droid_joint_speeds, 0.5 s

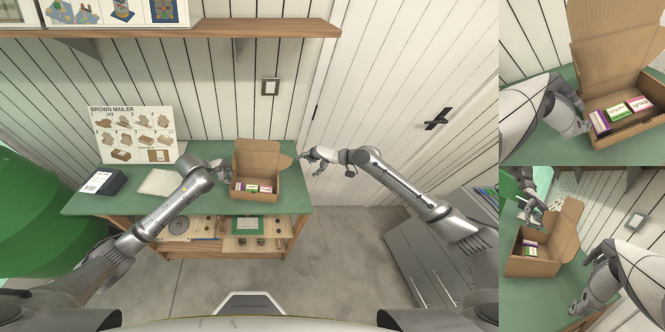R joints 23 53 -27 103 88 -43 -26, 638 -252 127, 14 37 -92, 61 70 38, 57, tips 10 1 134, 16 101 135, 7 47 81, -11 43 71. L joints 21 27 -35 111 27 -67 52, 603 86 87, -7 -42 -90, -99 12 2, 10, tips 15 -31 134, 17 -68 134, 7 -47 80, -11 -43 71. Torso joints 858. Base. Head 0 48. Camera 130 -1 696, 67 0 -74, 0 -100 0

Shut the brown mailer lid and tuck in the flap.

[-0.05, -0.06, -0.05, 0.11, -0.07, 0.05, 0.05, 0.46, 0.000, 0.000, 0.000, 0.000, 0.000, 0.000, 0.000, 0.000, 0.000, 0.000, 0.000, 0.000, 0.00, 0.00, 0.00, 0.00, 0.00, 0.00, 0.00, 0.72, 0.000, 0.000, 0.000, -0.001, -0.007, 0.000, 0.000, 0.000, 0.000, 0.000, 0.000, 0.000, 0.000, 0.000, 0.000, 0.000, 0.00, 0.00]
